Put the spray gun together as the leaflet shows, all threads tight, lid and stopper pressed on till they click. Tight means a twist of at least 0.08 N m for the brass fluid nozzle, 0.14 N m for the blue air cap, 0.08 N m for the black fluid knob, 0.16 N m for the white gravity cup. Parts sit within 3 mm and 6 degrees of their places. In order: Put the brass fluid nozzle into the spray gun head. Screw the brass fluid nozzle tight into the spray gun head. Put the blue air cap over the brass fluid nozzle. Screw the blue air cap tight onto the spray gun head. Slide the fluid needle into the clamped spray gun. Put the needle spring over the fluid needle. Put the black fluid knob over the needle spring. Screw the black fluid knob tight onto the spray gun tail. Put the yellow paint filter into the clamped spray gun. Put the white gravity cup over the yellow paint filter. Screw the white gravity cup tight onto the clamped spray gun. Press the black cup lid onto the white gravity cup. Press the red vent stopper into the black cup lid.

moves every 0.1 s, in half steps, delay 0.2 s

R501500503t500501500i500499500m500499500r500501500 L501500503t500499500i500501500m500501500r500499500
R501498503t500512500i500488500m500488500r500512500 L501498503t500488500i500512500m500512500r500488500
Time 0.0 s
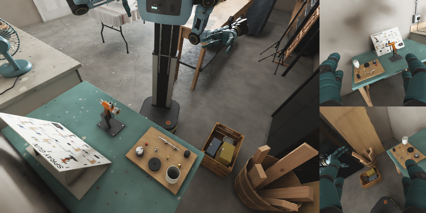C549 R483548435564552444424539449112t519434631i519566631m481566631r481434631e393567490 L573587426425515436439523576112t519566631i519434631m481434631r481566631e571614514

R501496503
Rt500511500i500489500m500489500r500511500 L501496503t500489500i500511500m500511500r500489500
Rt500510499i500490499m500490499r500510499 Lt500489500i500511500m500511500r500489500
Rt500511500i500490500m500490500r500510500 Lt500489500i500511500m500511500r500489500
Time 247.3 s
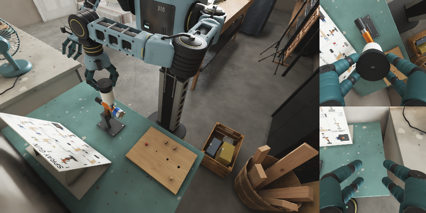C549 R373623454457571444421501562036t519474631i519526631m481526631r481474631e431543540 L449602367500600500591500541044t520530630i519470631m481470631r481531631e522555343

hold
hold
L502498501
hold
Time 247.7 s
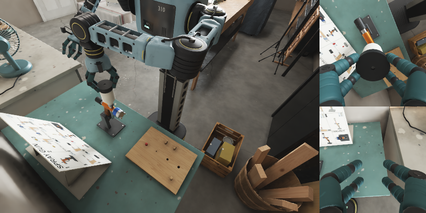C549 R373623454457571444421501562036t519474631i519526631m481526631r481474631e431543540 L449603367500600500591500542044t520530630i519470631m481470631r481531631e522555343

L503500499
L503502499498500499500
L503504499
L504504499
L504506499
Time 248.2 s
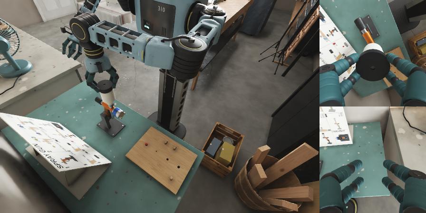C549 R373623454457571444421501562036t519474631i519526631m481526631r481474631e431543540 L449603367500600500591500542044t520530630i519470631m481470631r481531631e521555343

L504506499
L504508501t499488498i501522494m501522494r501477494
L504508501i501522494m501522494r501477494
L504510501i501522494m501522494r501477494
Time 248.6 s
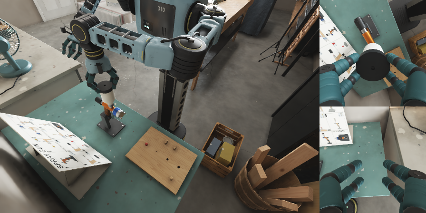C549 R373623454457571444421501562036t519474631i519526631m481526631r481474631e431543540 L449605367500600499591500542044t519530630i519470631m481470631r481531631e522556343

L502510501i501522494m501521494r501477494
L503510499i501522494m501521494r501478494
L504510501i501522494m501521494r501478494
L504510501i501522495m501521494r501477494
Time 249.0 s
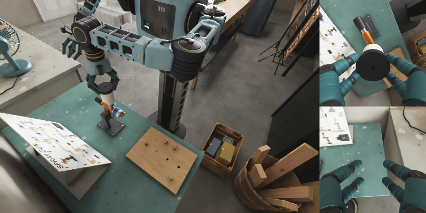C549 R373623454457571444421501562036t519474631i519526631m481526631r481474631e431543540 L449607367500600499591500542045t519530630i519470631m481470631r481531631e522557343

L504510501i501522495m501521494r501477494
L502508501i501522494m501521494r501478494
L502510501i501522494m501521494r501478494
L502512501i501522494m501521494r501478494
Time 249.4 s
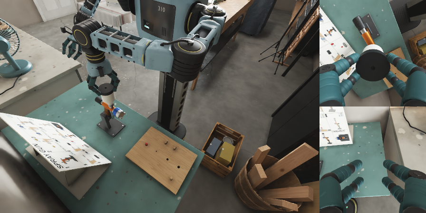C549 R374623454457571444421501562036t519474631i519526631m481526631r481474631e431543540 L449608367500600499591500542044t519530630i519470631m481470631r481531631e522557343

L503514499i501521494m501521494r501477494
L502516501i501521494m501521494r501477494
L502500501i502521494m502521494r502477494
hold
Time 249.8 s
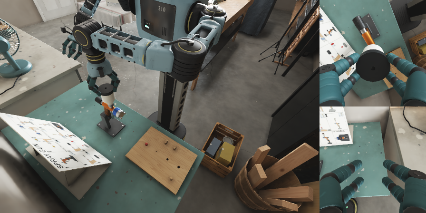C549 R374623454457571444421501562036t519474631i519526631m481526631r481474631e431543540 L449608367500600499591500542044t519530630i519470631m481470631r481531631e522558343

hold
Lt499487497r500478494
hold
hold
L502500501
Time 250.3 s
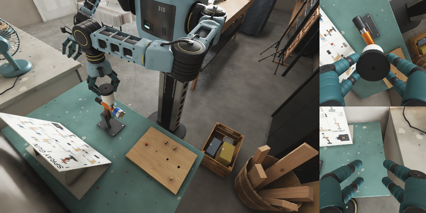C549 R373623454457571444421501562036t519474631i519526631m481526631r481474631e431543540 L449608367500600499591500542045t519531630i519470631m481470631r481531631e522558343

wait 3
Lt500488497i500519495m500519495r500480495
Lt500495499i500509498m500509498r500491498
Lt500501500i500499500m500499500r500501500
Lt500503500i500497500m500497500r500502500
Lt500504500i500495500m500496500r500504500
Lt499507500i500492500m500492500r500507500
Lt499507500m500491500r500507500
Lt500504500m500494500r500504500
Li500498500m500498500r500501500
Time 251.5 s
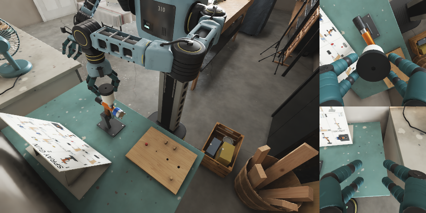C549 R373623454457571444421501562036t519474631i519526631m481526631r481474631e431543540 L449608367500600499591500542057t519537630i519464631m481464631r481537631e522558343

L504488499
L504474499t500499501
L504462501
L504460501
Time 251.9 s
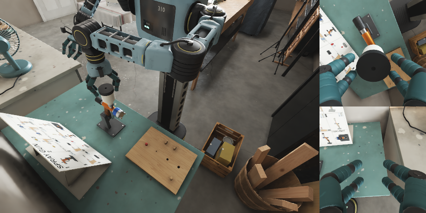C549 R373623454457571444421501562036t519474631i519526631m481526631r481474631e431543540 L449606367500600499591500542062t519539631i519461631m481461631r481540631e522557343

L504468501
hold
hold
hold
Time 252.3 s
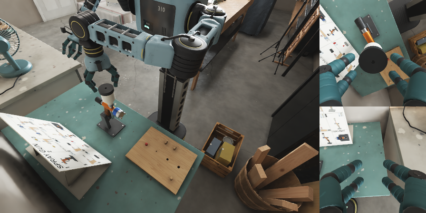C549 R373623454457571444421501562036t519474631i519526631m481526631r481474631e431543540 L449601367500600499591500542062t519539631i519461631m481461631r481540631e521554343

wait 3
L506498500
hold
hold
L504500499
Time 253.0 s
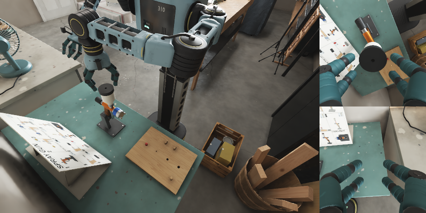C549 R373623454457571444421501562036t519474631i519526631m481526631r481474631e431543540 L449601367500600499591500542062t519539631i519461631m481461631r481540631e522554343

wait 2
L505494485500494500500t500492500i500509501m500509501r500491501
L509488467500486500500t500488500i500513501m500512501r500488501
L523492438500472500500t500488499m500512500r500488500
L544502418500458500500t500492500i500511500m500512500r500488500
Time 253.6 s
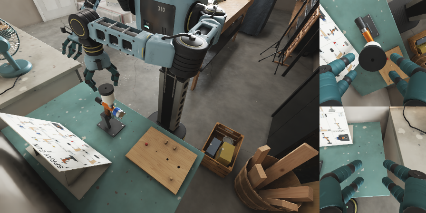C549 R373623454457571444421501562036t519474631i519526631m481526631r481474631e431543540 L450600365500600499590500543055t519535631i519464631m481464631r481536631e523554342

L582514413499446502500t500492498i500512497m500512497r500488497
L615524422499440502500t500496500i500505500m500504500r500495500
L632538434500436500500t500491498i500513496m500512496r500487496
L632554445500432500500t500484495i500524491m500524491r500476491
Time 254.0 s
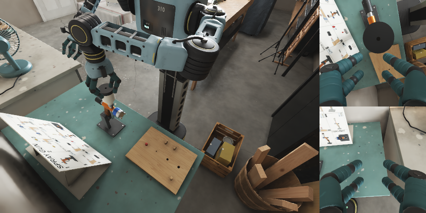C549 R373623454457571444421501562036t519474631i519526631m481526631r481474631e431543540 L458601352500600500576500565028t519523630i519478630m481478630r481522630e537555337

L616582461501428498500t500501501i500497501m500498501r500502501
L597608475501428498500
L571630490501430498500i500485505m500486505
L552642503500434500500
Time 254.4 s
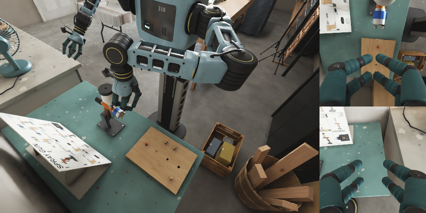C549 R374623454457571444421501562036t519474631i519526631m481526631r481474631e431543540 L482615342499600500538501592016t519518630i519485629m481485629r481514629e558561336

L539648511500436500500
L536650512500436500500
L534652513500438500500
L533650515499440502500e502550513
